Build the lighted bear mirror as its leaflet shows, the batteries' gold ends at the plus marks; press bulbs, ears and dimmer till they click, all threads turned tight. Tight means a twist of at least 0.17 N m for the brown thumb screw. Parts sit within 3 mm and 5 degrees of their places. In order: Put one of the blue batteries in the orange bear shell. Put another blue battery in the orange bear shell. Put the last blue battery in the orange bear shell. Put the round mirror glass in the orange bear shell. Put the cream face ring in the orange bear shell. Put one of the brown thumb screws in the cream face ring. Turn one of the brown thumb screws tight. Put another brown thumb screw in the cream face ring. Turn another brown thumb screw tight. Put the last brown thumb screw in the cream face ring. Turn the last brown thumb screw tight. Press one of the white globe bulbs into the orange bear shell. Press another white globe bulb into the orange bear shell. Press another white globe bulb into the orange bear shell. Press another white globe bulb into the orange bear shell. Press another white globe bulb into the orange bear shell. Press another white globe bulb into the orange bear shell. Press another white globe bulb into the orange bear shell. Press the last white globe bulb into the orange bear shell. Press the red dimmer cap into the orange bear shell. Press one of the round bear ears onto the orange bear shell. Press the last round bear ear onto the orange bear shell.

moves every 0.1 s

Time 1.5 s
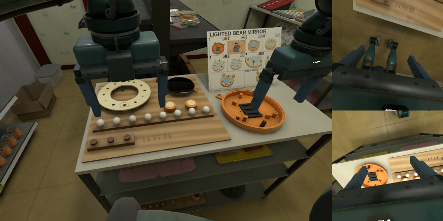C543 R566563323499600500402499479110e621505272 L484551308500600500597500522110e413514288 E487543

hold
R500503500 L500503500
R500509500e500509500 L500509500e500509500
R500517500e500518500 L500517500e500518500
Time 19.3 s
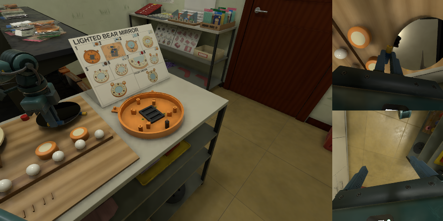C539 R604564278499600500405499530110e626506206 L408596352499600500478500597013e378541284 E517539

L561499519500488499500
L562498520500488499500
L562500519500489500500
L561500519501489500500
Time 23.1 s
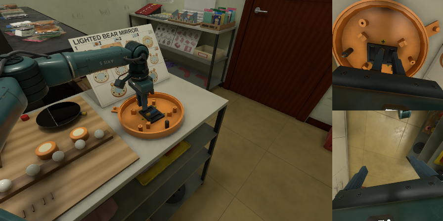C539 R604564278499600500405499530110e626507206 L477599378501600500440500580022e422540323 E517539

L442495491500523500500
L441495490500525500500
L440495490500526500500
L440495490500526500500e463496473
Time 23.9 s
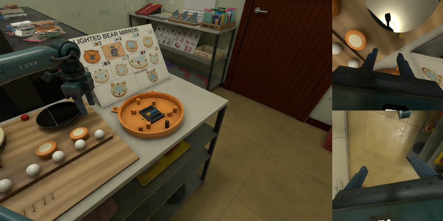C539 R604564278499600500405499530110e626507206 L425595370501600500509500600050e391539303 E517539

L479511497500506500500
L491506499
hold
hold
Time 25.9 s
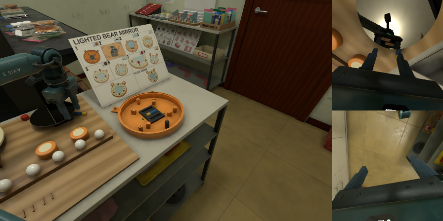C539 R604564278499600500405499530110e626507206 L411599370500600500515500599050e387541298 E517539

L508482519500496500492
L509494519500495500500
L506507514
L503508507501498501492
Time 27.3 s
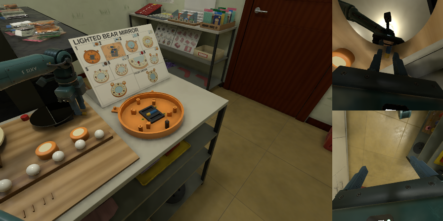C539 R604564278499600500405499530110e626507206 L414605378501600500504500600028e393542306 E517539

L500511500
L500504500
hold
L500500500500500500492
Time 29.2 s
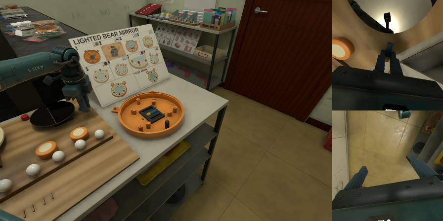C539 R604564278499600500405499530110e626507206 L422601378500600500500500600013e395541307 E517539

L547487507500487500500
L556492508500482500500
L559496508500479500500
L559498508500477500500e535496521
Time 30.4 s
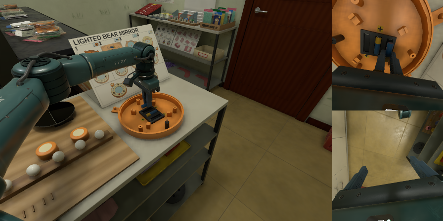C539 R604564278499600500405499530110e626507206 L482602386500600500435500576013e435542327 E517539

hold
hold
L500506501500500499500
L501512501
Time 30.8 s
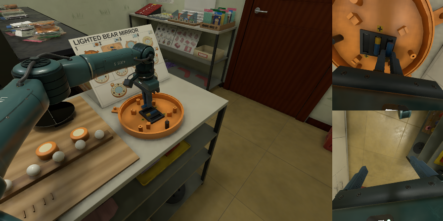C539 R604564278499600500405499530110e626507206 L482603386501600500435501576013e435543327 E517539

L501514500
L500512499
L499507500
hold
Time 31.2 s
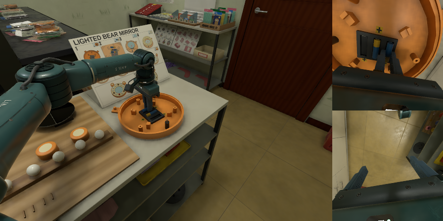C539 R604564278499600500405499530110e626507206 L482608386501600500435501576013e436545327 E517539

L500500500
hold
L500500500500500500510
L500500500500500500509
hold
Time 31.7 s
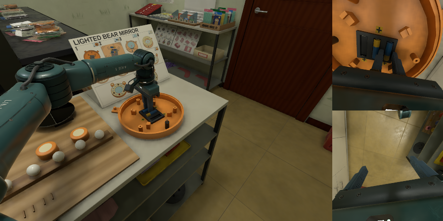C539 R604564278499600500405499530110e626507206 L482608386501600500435501576023e436545327 E517539

hold
L500498500
L500487500
L498476499
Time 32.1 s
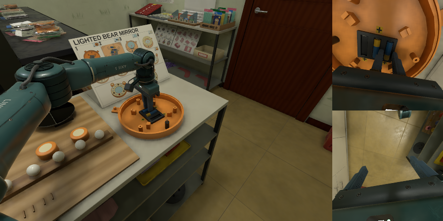C539 R604564278499600500405499530110e626507206 L482606386501600500435501576022e435544327 E517539

L488476491499505502500
L477483481497510504503
L471490476496515506500
L469495474495519508500
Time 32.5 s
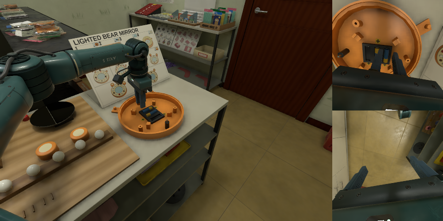C539 R604564278499600500405499530110e626507206 L474597380496600497446500584025e426540325 E517539

L470498476495521509500
L472500478495521509500
L473500479496520509500
L474499480497520510500
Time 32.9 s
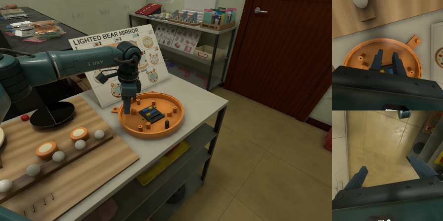C539 R604564278499600500405499530110e626507206 L461597370481598495474500597025e417538321 E517539

L474499480498521510500e482493491
L474500481498521510500e480493489
L474499482499520510500
L476499483500520510500
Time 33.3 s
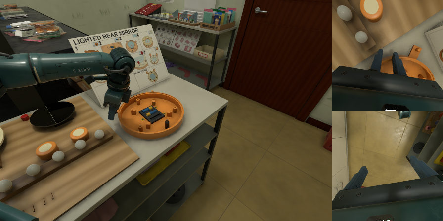C539 R604564278499600500405499530110e626507206 L450596362466594502505500600025e408536317 E517539

L476499482501521509500
L475499482502521509500
L475498482503520509500
L474498482503520509500
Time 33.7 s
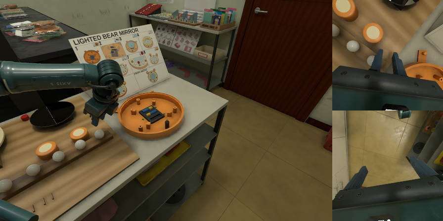C539 R604564278499600500405499530110e626507206 L439596354456588518536499593025e398535309 E517539

L474499481504521509500
L473499481505520508500
L474499481505519507500
L478499482504516506500
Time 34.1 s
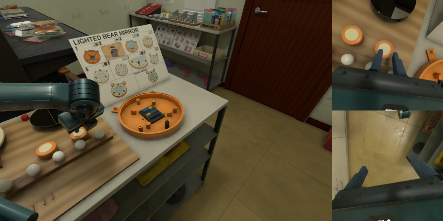C539 R604564278499600500405499530110e626507206 L428595346454580538562499579025e385538296 E517539

L487499489502509504500
hold
L500500500500500500500
hold
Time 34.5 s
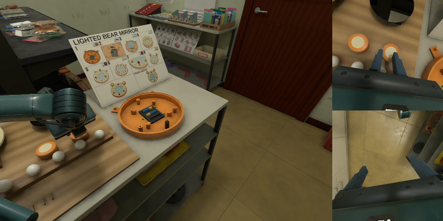C539 R604564278499600500405499530110e626507206 L424595343454578543568500573025e381539290 E517539

hold
L487497491498487498525
L475494482497473496500
L470495477497466494500
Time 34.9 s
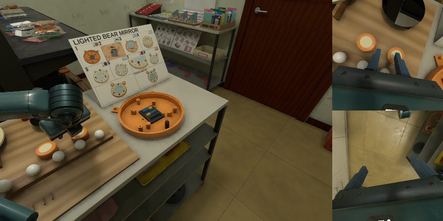C539 R604564278499600500405499530110e626507206 L419594339450580532553499585040e380539288 E517539

L471498476497465493500
L472500476497463493500
L474500477498463493500
L476500478500464492500
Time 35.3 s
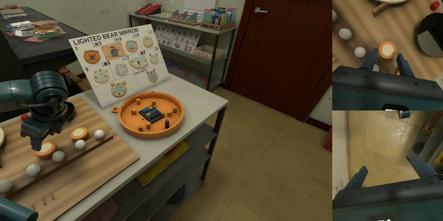C539 R604564278499600500405499530110e626507206 L407593329450587501502500600050e376541281 E517539

L477500480501464492500
L478500481502465493500
L479500481503464493500e493510472
L480500482504464493500e494513471
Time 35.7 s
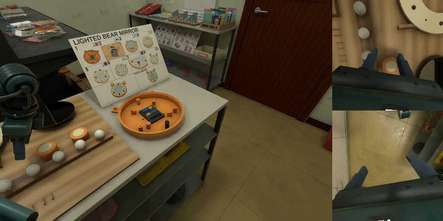C539 R604564278499600500405499530110e626507206 L397593320466592481450499587050e372543269 E517539

L480501484504465494500e495512472
L480501484505465495500e495503469
L479500484506465496500e496497467
L478500484507464497500e497491465
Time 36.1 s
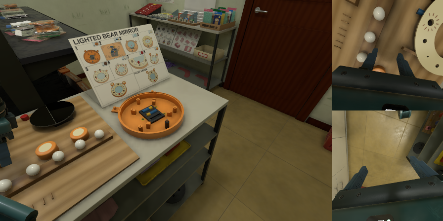C539 R604564278499600500405499530110e626507206 L389593313486596476413500549050e370545255 E517539

L478500486507464497500e498486465
L477500486508464498500e500487465
L477499486508465500500e503496465
L475499485508465501500e504502466
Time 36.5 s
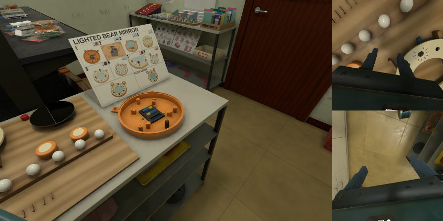C539 R604564278499600500405499530110e626507206 L379593307500599484400500497050e371541240 E517539

Re500502500 L474500485508465501500e506505467
L472501484508464502500e508506467
L472502484507466503500e508505472
L474509485505472503500e507504478
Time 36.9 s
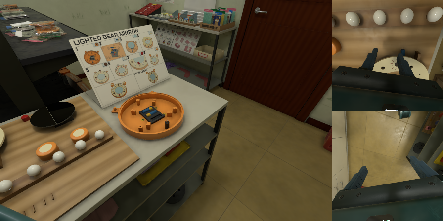C539 R604564278499600501405499530110e626507206 L367594300503600497415501447050e374544227 E517539

L479514487503479503500e506504483
L488509493502489502500e504504490
L496503498e501500498
Le500499500
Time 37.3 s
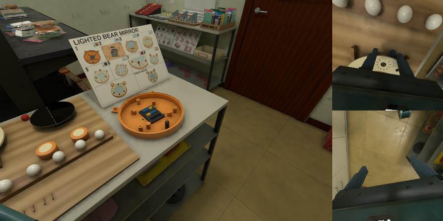C539 R604564278499600500405499530110e626507206 L361597296501600501427501431050e376545222 E517539

hold
hold
L500507500
L501513500
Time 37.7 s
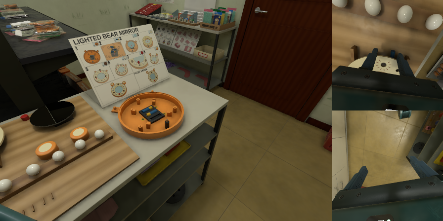C539 R604564278499600500405499530110e626507206 L361598296500600501427501432050e376545222 E517539

L498514503
L494510507
L491505510499501500500
L489501512
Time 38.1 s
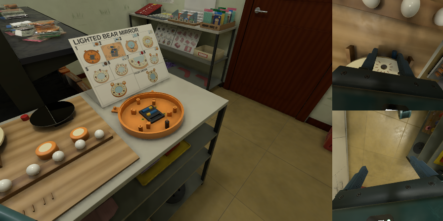C539 R604564278499600500405499530110e626507206 L359603299500600500427500432050e374545225 E517539

L490500511
L491500509e498504508
L495500505e499503504
hold
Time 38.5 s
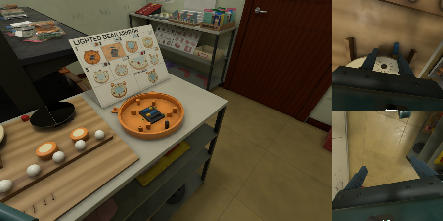C539 R604564278499600500405499530110e626507206 L356603302501600500426501432050e373546229 E517539

hold
hold
L502499498
L503497496
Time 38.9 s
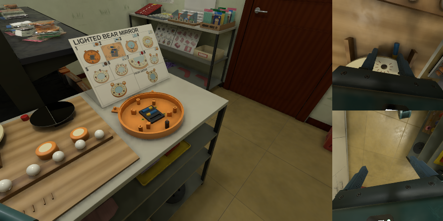C539 R604564278499600500405499530110e626507206 L356603302500600500426500432050e373545229 E517539

L502491496
L501485497
L498481493500495500500
L496481487500489500492
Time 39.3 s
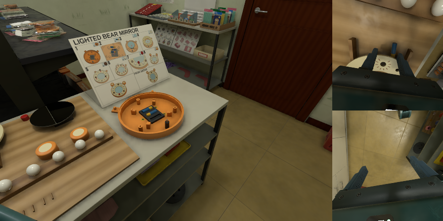C539 R604564278499600500405499530110e626507206 L356597300500600500428500430050e374544227 E517539

L496494487500489500500e504502488
L498507490500493500492e503505492
L499508495500496500492
L499503498500499500492
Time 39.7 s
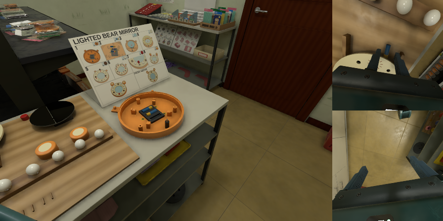C539 R604563278499600500405499530110e626507206 L355596296500600500437500422034e375544223 E517539

L500501500500500500494
hold
hold
hold
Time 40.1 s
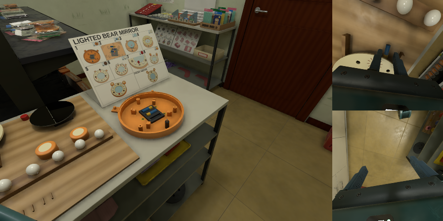C539 R604563278499600500405499530110e626507206 L355597296500600500437500422028e375544223 E517539

L498507501500500500496
L497514502500501500500
L497518503
L497519502
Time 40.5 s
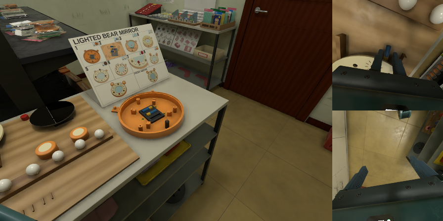C539 R604563278499600500405499530110e626507206 L354601296500600500436500423024e375545224 E517539

L498517501e500507502
L500513501e500505501
L500507500e500503501
L500502500
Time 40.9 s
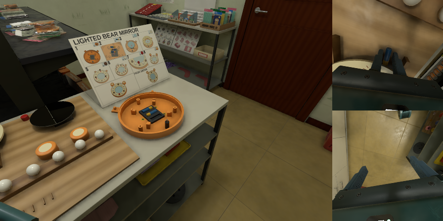C539 R604564278499600500405499530110e626507206 L354608297500600500436500423024e375547225 E517539

hold
L500500500500500500492
hold
L500500500500500500492
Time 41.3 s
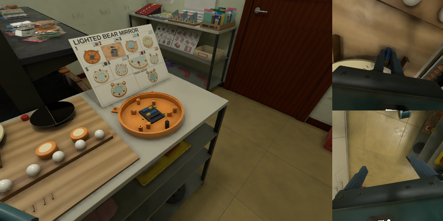C539 R604564278499600500405499530110e626507206 L354608297500600500436500423014e375547225 E517539

L500500500500500500493
hold
hold
L500500500500500500494
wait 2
L502499495
L503498491
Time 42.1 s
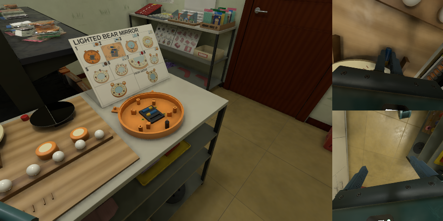C539 R604564278499600500405499530110e626507206 L354608296500600500436500423013e375547224 E517539

L504498489
L504497490
L502492494
L503484499
